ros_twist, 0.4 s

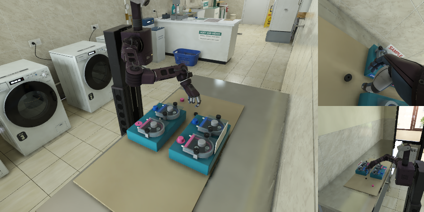R 513 -256 110, 0 0 -100, 89 -45 0, 38, tips 12 14 104, 20 64 105, 6 65 105, -8 34 55, -18 33 50. Base. Camera 718 -1154 691, -36 76 -55, 92 40 -5

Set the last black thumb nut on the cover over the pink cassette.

twist: {linear: {x: 0.027, y: 0.048, z: -0.095}, angular: {x: -0.01, y: -0.01, z: 0.06}}
gripper: {position: 0.038}
thumb: {thumb_x: 0.000, thumb_y: 0.000, thumb_z: 0.000}
index: {index_x: 0.000, index_y: 0.000, index_z: 0.000}
middle: {middle_x: 0.000, middle_y: 0.000, middle_z: 0.000}
ring: {ring_x: 0.000, ring_y: 0.000, ring_z: 0.000}
little: {little_x: 0.000, little_y: 0.000, little_z: 0.000}
cmd_vel: {linear: {x: 0.000, y: 0.000}, angular: {z: 0.000}}
